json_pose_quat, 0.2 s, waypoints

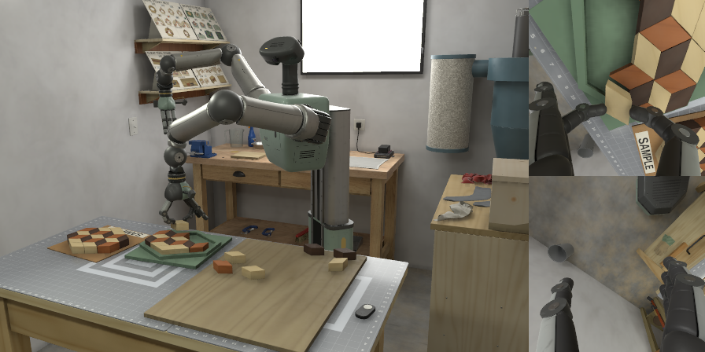R 445 -534 1273, 0 0 -100, 0 100 0, 126, tips 0 -75 145, 23 74 147, 0 74 147, -23 74 147. L 515 102 1031, 1 1 -100, 94 34 1, 29, tips 0 26 129, 23 -92 138, 0 -21 131, -23 -91 139. Base. Camera 749 1695 1570, -32 -92 -23, -94 33 -2
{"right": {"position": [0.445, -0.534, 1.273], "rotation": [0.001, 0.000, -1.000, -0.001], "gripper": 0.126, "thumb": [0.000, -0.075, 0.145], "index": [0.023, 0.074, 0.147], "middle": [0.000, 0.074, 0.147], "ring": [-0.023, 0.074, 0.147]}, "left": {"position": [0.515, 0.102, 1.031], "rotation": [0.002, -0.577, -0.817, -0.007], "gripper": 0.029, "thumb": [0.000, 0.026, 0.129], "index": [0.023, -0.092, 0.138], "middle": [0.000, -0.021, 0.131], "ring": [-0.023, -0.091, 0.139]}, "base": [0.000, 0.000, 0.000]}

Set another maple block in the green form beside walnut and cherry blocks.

{"right": {"rotation": [0.000, 0.000, -1.000, 0.000]}, "left": {"position": [0.513, 0.103, 1.027], "rotation": [0.001, -0.576, -0.817, -0.002], "gripper": 0.014, "thumb": [0.000, 0.022, 0.128], "index": [0.023, -0.093, 0.138], "middle": [0.000, -0.015, 0.129], "ring": [-0.023, -0.091, 0.138]}, "base": [0.000, 0.000, -0.001]}
